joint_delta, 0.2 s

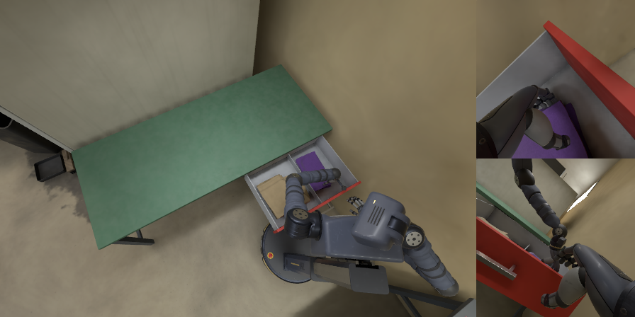R joints -59 45 -4 120 10 25 10, 257 -218 814, 55 37 -75, 61 42 67, 75, tips 15 2 124, 21 91 125, 4 92 125, -13 92 122, -27 90 109. L joints 50 -3 -92 63 46 -52 18, 440 -143 700, -14 21 -97, -52 82 25, 74, tips 15 -2 124, 21 -91 126, 4 -91 125, -13 -92 122, -28 -93 108. Torso joints 723. Base. Camera -49 484 2183, 38 2 -92, 8 -100 1

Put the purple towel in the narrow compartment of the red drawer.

R500500500500500500500501t500500500i500501500m500500500r500500500l499504498 L500496501493502501496501t500500500i500500499m500500500r500500500l500499500 B500500500
